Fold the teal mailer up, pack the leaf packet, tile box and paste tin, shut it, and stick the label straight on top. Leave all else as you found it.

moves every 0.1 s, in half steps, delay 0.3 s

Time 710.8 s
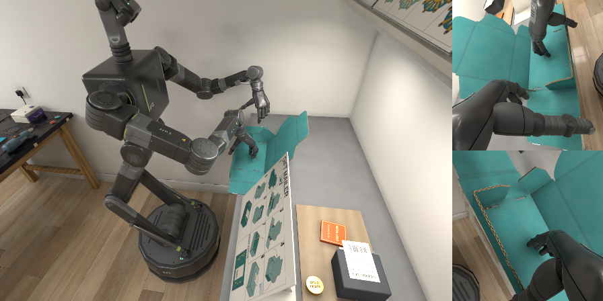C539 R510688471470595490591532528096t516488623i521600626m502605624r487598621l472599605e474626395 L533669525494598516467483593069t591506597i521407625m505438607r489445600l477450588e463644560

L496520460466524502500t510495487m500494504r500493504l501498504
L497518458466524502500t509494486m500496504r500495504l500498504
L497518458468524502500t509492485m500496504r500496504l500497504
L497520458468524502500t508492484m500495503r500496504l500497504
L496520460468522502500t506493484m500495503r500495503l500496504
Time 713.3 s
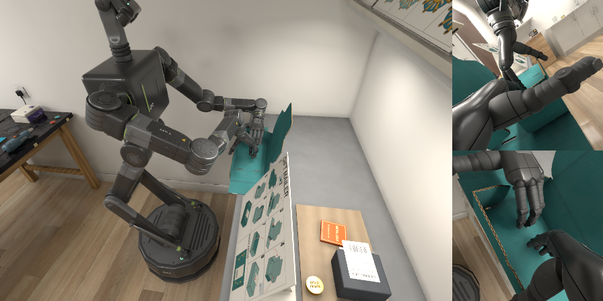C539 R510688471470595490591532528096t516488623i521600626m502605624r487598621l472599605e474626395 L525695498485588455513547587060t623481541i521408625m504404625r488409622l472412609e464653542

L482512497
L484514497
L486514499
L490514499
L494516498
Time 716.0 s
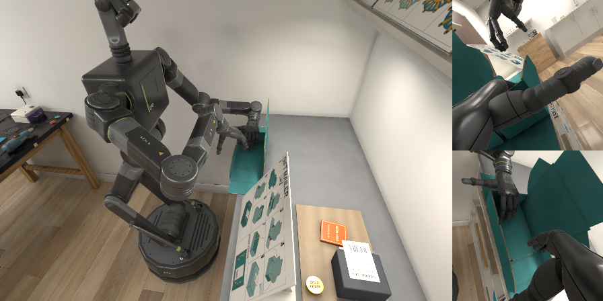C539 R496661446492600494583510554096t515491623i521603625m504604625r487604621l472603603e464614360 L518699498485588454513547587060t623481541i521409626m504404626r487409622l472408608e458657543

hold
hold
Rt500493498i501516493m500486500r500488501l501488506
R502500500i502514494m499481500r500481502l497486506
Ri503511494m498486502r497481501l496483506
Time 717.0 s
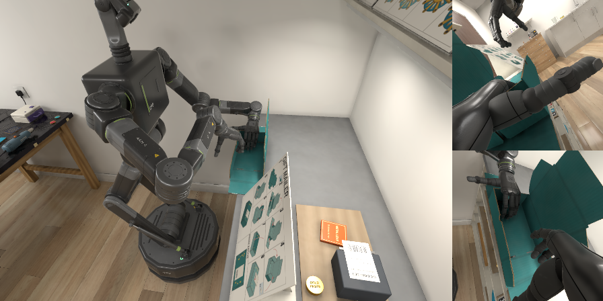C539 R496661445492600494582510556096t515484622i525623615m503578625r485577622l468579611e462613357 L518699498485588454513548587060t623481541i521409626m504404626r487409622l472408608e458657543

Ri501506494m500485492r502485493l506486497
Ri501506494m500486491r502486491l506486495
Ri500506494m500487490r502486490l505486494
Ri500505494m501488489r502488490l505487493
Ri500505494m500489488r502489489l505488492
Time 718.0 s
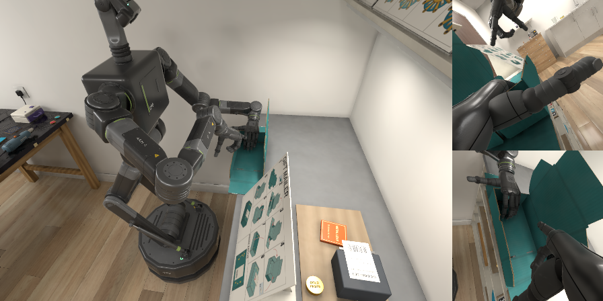C539 R496661445492600494582510556091t515483621i527645596m505533595r491531595l481533598e462613357 L518699498485588454513548587060t623481541i521409626m504404626r487409622l472408608e458657543

Rm500501494r500499492l503499495
Rm500502495r500501494l503499495
Rm500502495r500501494l503499495
Rm500502495r500502495l502499495
R496502498502498502500m500503495r499502495l502500495
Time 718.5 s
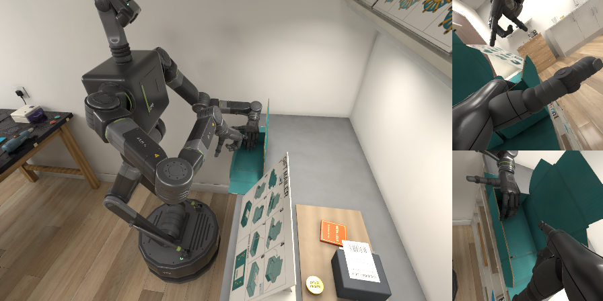C539 R496662445492600494582510556089t515484621i527645595m505529580r492525578l482528589e462613357 L518699498485588454513548587060t623481541i521409626m504404626r487409622l472408608e458657543

R490508493502496502500m500503495r499502495l502500495e487512491
R483514487502494502500m500503496r499502495l502500495e473530486
R475518482504494504500m500503496r500503496l502500495e461544484
R470524474504492504500m500503496r500503496l502500495e447552479
R466528468504490504500m500504496r499503496l502501495e435556476
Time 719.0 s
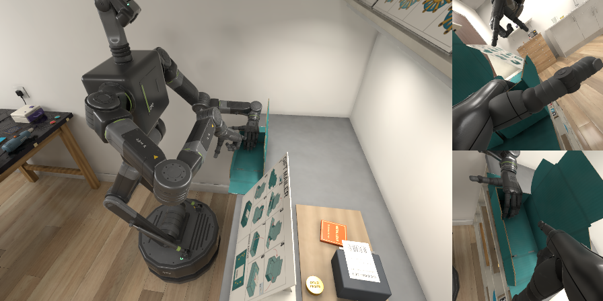C539 R495663444491599494581510558091t515484621i527645595m505533571r491528569l482527581e461614356 L518699498485588454513548587060t623481541i521409626m504404626r487409622l472408608e458657543

R462532460502490502500m500504496r499503496l502501495e426556473
R459532455500490502500r499504497l501501495e419550475
R457532451498490502500r499504497l501501495e419542477
R457530451496490502500r499504497l501501495e419532479
R461528453494492500500l501502495e427524481
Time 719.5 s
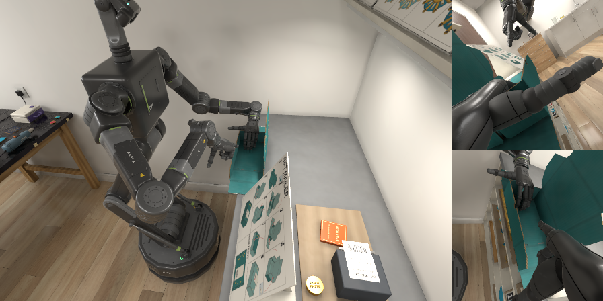C539 R486669437489599496576511564094t515484621i527645595m505539564r491533562l483527573e446627351 L518699498485588454513548587060t623481541i521409626m504404626r487409622l472408608e458656543

R467522458492492500500r500501499l501502496e437516484
R472518466494494502500l501502496e451512489
R482512475494496502500l500502496e466506492
R489508485496496500500l500502496e480502495
Rl500502496
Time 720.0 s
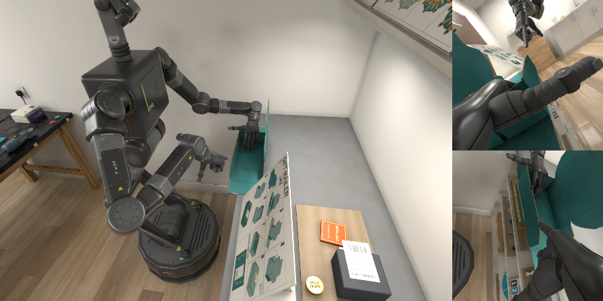C539 R476676425489599491571514569094t515484621i527645595m505540564r490538558l482530566e427635345 L518699498485588454513548587060t623481541i521409626m504404626r487409622l472408608e458656543

Rl500503496
Rl500503496
Rl500503497
Rl500503497
R506520496500496502500l500503497
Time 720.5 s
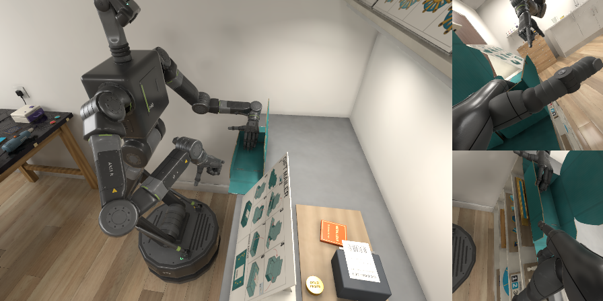C539 R474678422489599489569515570094t515484621i527645595m505540564r490538558l480534558e422635344 L518699498485588454513548587060t623481541i521409626m504404626r487409622l472408608e458656543

R512554493500488502500l500502498
R523574491500486504500
R535570492498486502500
R547550493498486500500
R557530492500486500500
R561510492502484500500
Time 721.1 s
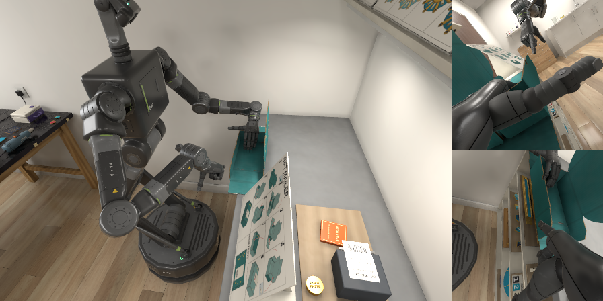C539 R476687421489599488564517575094t515484621i527645595m505540564r490538558l479538555e422637345 L518699498485588454513548587060t623481541i521409626m504404626r487409622l472408608e458656543

R561502492500480500500i500500499
R560498496500478500500i500503495
R560498502500478500500i498505493
R559498512500476500500i496505493
R557500520500476500500i495505493
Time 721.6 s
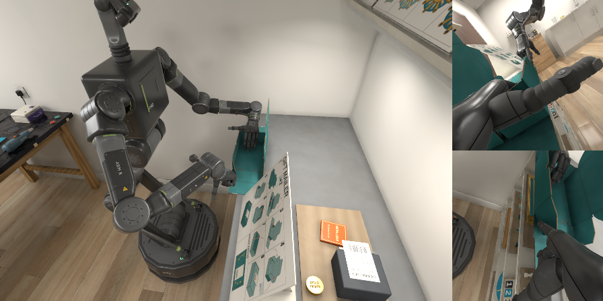C539 R489694419490598486553517583094t515484621i528645596m505540564r490538558l479538555e430638349 L518699498485588454513548587060t623481541i521409626m504404626r487409622l472408608e458656543

R550500529500476500500i496504493
R542498539500480498500i499502497
R527498548500486498500i502501498
R511500553i506501497
R495500554i508501498
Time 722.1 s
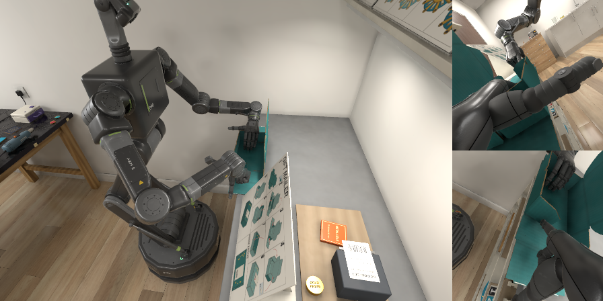C539 R503694422493598484534518592096t515484621i524649589m505540564r490538558l479538555e443638357 L518699498485588454513548587060t623481541i521409626m504404626r487409622l472408608e458656543

R485498547i508502496
R486500533
R491500515i500501498
Ri494500501
Ri489499501
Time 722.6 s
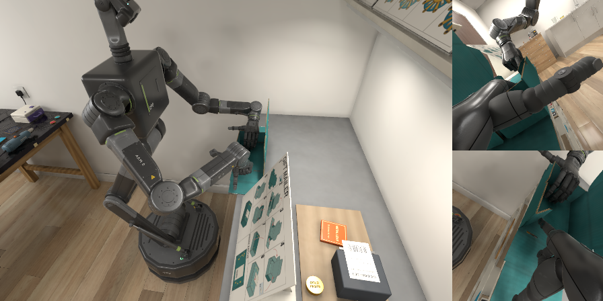C539 R505694434495598483529517594096t515484621i531649589m505540564r490538558l479538555e449640365 L518699498485588454513548587060t623481541i521409626m504404626r487409622l472408608e458656543

R504490492i489499501
R511476483i493500500
R516458475i501503495
R514444471i510504493
R510434471i510499501
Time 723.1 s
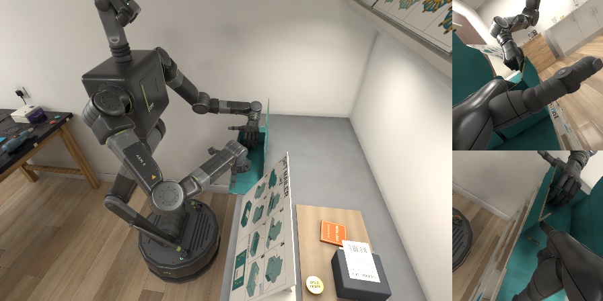C539 R504693436495598484529517594095t515484621i521647593m505540564r490538558l479538555e449641365 L518699498485588454513548587060t623481541i521409626m504404626r487409622l472408608e458656543

R508428470i510491510
R505444478i503492510
R503470488i498497504
Ri496501500
Ri497502499
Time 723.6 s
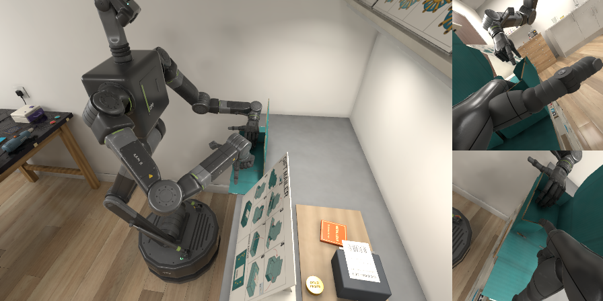C539 R507680429495599484529517594094t515484621i530646593m505540564r490538558l479538555e450635360 L518699498485588454513548587060t623481541i521409626m504404626r487409622l472408608e458656543

hold
Ri499500500
hold
R500496496496508504500
R499490490492522507500
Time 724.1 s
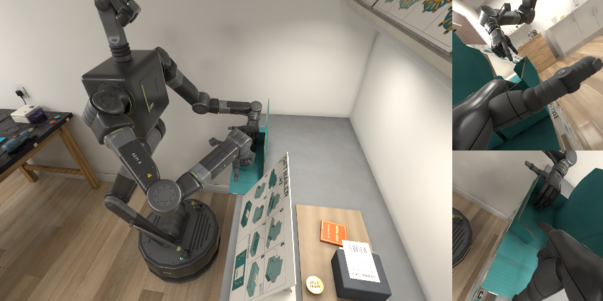C539 R507676428495598484529517594093t515484621i527644597m505540564r490538558l479538555e451633359 L518699498485588454513548587060t623481541i521409626m504404626r487409622l472408608e458656543

R497486488487532511500
R495486484485534511500
R495486486485534511500
R495486484485534511500
R497484484485534513500
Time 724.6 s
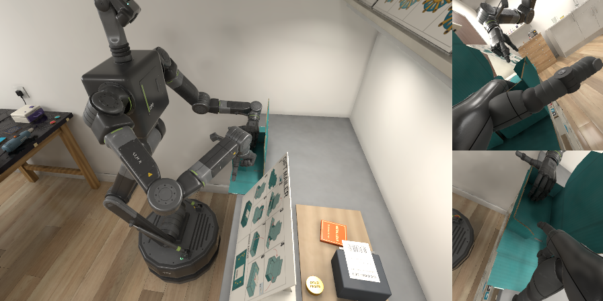C539 R506674425487597479542525587093t515484621i527643597m505540564r490538558l479538555e452632359 L518699498485588454513548587060t623481541i521409626m504404626r487409622l472408608e458656543

R497484484485534513500
R497486484483534513500
R501486484483534513500
R507486484483534515500
R515486487483530515500
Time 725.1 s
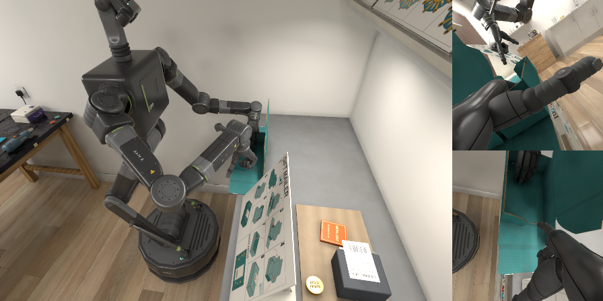C539 R504670421470591473562540567093t515484621i527643597m505540564r490538558l479538555e454630360 L518699498485588454513548587060t623481541i521409626m504404626r487409622l472408608e458656543

R531486490483528519500
R549488493482524525500
R562492496484516527500
R568496498487506523500
R556510499491498513500
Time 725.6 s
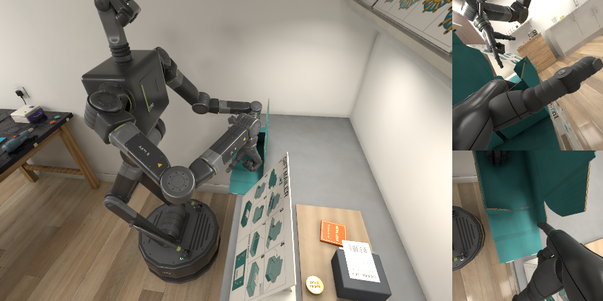C539 R508666418449581471570558541093t515484621i527643597m505540564r490538558l479538555e461627365 L518699498485588454513548587060t623481541i521409626m504404626r487409622l472408608e458656543

R536528498498494504500
R516544499502494494500
R504550498505494488500e487518489
R488548499507498486500
R474540502509502483500
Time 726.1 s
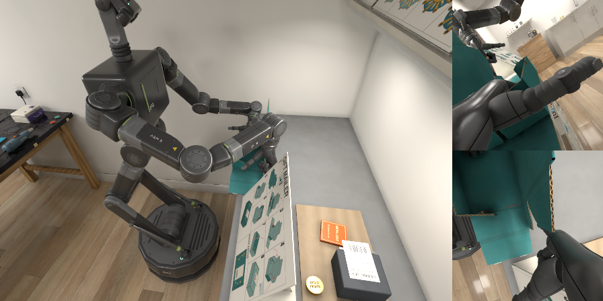C539 R520669417438571467562570535093t515484621i527643597m505540564r490538558l479538555e473621380 L519699498485588454513548587060t623481541i521409626m504403626r487409622l472408608e458656543

R462534506511502479500
R457530507513498477500
R459530507515490477500
R467530508515482477500
R475528508515476479500
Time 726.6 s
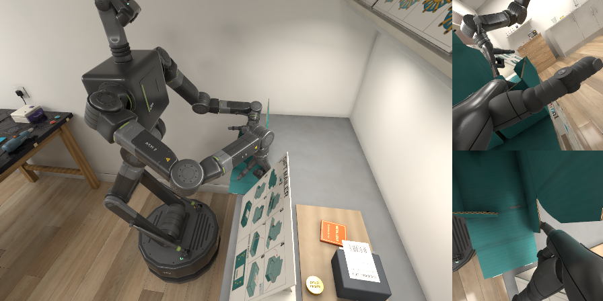C539 R516680418450582472571558540093t515484621i527644597m505540564r490538558l479538555e465628373 L519699498485588454513548587060t623481541i521409626m504404626r487409622l472408608e458656543

R479526511517472479500i502499501
R485524513519472477500
R491524517519474477500i503499500
R498522528517478481500i504499500
R504518538515484485500i504500499
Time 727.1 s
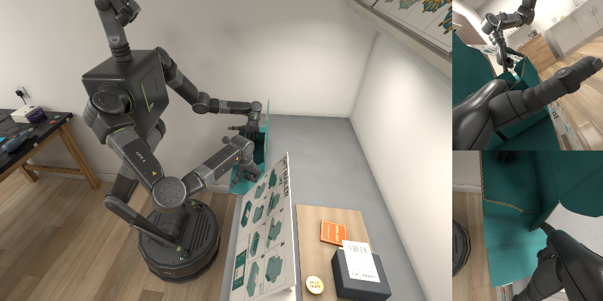C539 R509688421472593478571536560093t515484621i526644597m505540564r490538558l479538555e453634362 L519699498485588454513548587060t623481541i521409626m504404626r487409622l472408608e458656543

R511512549511494489500i503502498
R515506553506506494500i501502498
R519500549502512498500i498501500
R521498543500516500500i496500501
R518498529500512500500i494499502
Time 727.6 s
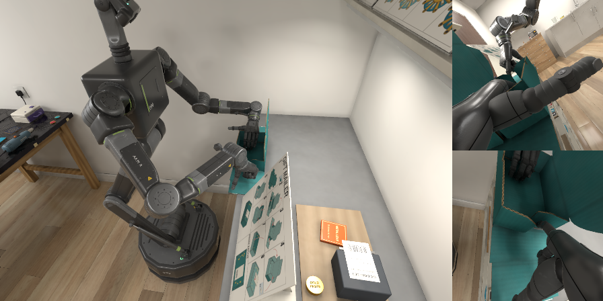C539 R510692430488598487567518572093t515484621i529643597m505540564r490538558l479538555e447639361 L518699498485588454513548587060t623481541i521409626m504404626r487409622l472408608e458656543

R509500515500506500500i495500500
Ri498502498
Ri501503495
R497490492500498500500i505504493
R491474483500494500500i507504493
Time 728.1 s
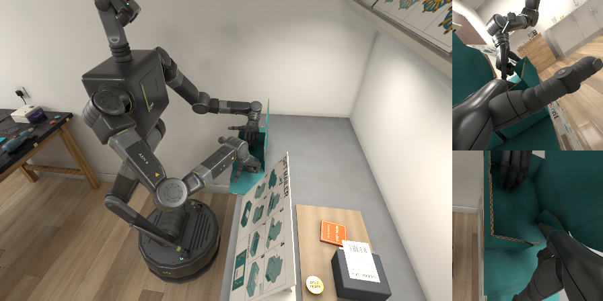C539 R514692438487598489573517566093t515484621i523642599m505540564r490538558l479538555e451642369 L518699498485588454513548587060t623481541i521409626m504404626r487409622l472408608e458656543

R488456475500490500500i508504493
R488444471500488500500i505505493e500468464
R490436471500490500500i500505493
R490430471500490502500i494505493
R493446478500492502500i493501498
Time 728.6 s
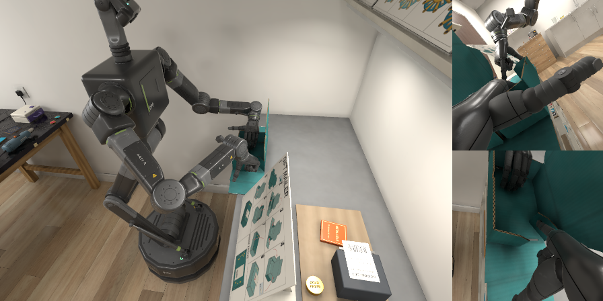C539 R512686434488598488570517569094t515484621i532645595m505540564r490538558l479538555e450639365 L518699498485588454513548587060t623481541i521409626m504404626r487409622l472408608e458656543

R499472488i497497504
Ri500497504
hold
hold
hold
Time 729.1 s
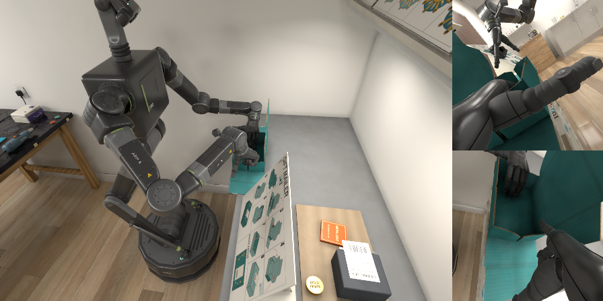C539 R510675429488598487565517574094t515484621i526645595m505540564r490538558l479538555e451633359 L518699498485588454513548587060t623481541i521409626m504404626r487409622l472408608e458656543

R494500496502502498500
R457504479506510494500
R416512463511520489500
R393520451513524485500
R393524449513520485500
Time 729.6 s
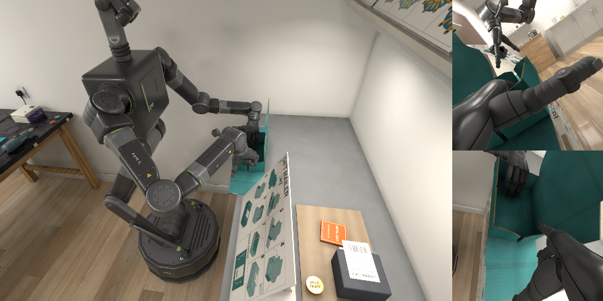C539 R509675429489599488566516573093t515484621i527644597m505540564r490538558l479538555e450633358 L519699498485588454513548587060t623481541i521409626m504404626r487409622l472408608e458656543

R401536446511516489500
R411550444506510494500
R423562445504506498500
R431572446
R447582455
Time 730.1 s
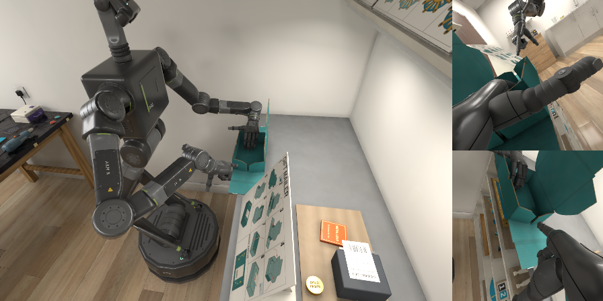C539 R484681416499600499579501561093t515484621i527644597m505540564r490538558l479538555e421631341 L518699498485588454513548587060t623481541i521409626m504404626r487409622l472408608e458656543

R468586466
R501576484
R530558498
R552532507
R560506508
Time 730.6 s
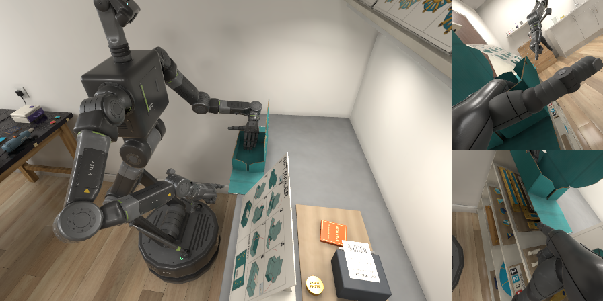C539 R470701405500600501580500560093t515484621i527644597m505540564r490538558l479538555e403625335 L518699498485588454513548587060t623481541i521409626m503404626r487409622l472408608e458656543

R548478503498494500500
R534458496500488500500
R528444494500480498500i500505493
R528440496502474498500
R530442502504470496500i499505493
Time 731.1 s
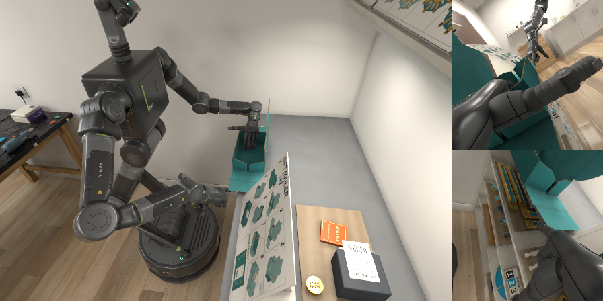C539 R481704406499600500578500562093t515484621i527644597m505540564r490538558l479538555e410631339 L518699498485588454513548587060t623481541i521409626m503404626r487409622l472408608e458656543

R536444508508468495500i498505493
R537448518510466493500i499505493
R540454527512464493500
R542462533512464495500i502504493
R544468539512466495500i503503494
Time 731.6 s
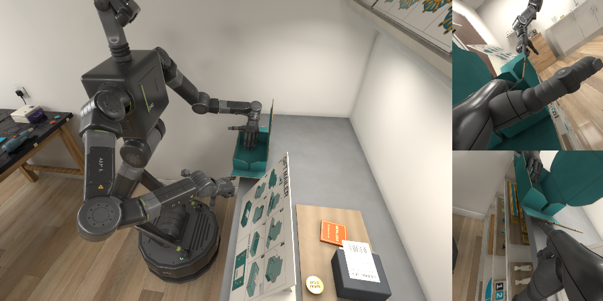C539 R489690406502600504561496579095t515484621i526647592m505540564r490538558l479538555e417623335 L519698498486588455513547587059t623481541i521409626m503404626r487409622l472408608e458656543

R543474543510468495500i504503494
R540482541510470495500i504503495
R526488528
R511494513504492500500i501502497
Ri497498503
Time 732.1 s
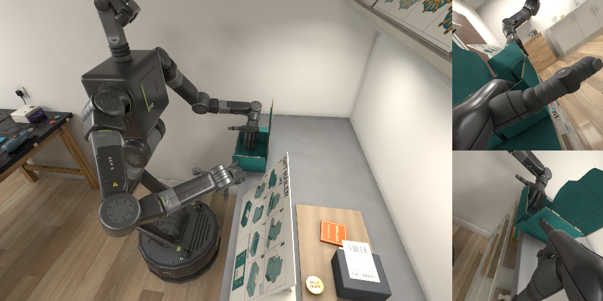C539 R499682415505599514534485593096t515484621i529649589m505540564r490538558l479538555e428625340 L519698498485588454513547587060t623481541i521409626m503404626r487409622l472408608e458656543

R502500500500500500500i494495508
Ri493491512
Ri494488514
Ri497491509
R500500502i502495504
